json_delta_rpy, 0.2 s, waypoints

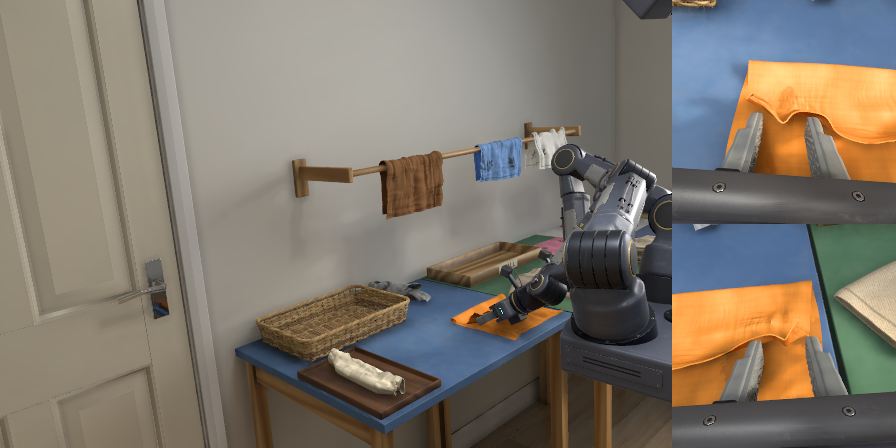R 466 -151 21, 84 0 -54, 0 -100 0, 36. L 467 18 21, 84 0 -54, 0 -100 0, 36. Base. Camera -456 1273 631, 76 -62 -20, -64 -76 -9

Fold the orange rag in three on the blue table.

{"right": {"position": {"x": -15.8, "y": 0.1, "z": 1.8}, "rotation": {"roll": -0.2, "pitch": 3.5, "yaw": 0.0}}, "left": {"position": {"x": -16.0, "y": 2.0, "z": 0.9}, "rotation": {"roll": 0.3, "pitch": 3.6, "yaw": 0.0}}, "base": {"forward": 0.0, "left": 0.1, "turn_left": 0.0}}
